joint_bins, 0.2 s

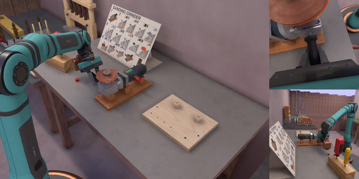R joints -67 3 109 -24 87 -48, 351 459 70, 25 -43 -87, -86 -52 0, 30. Base. Camera 341 -538 810, 16 76 -63, 98 -20 0

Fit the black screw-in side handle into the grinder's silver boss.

125 125 132 119 118 140 43 128 128 128
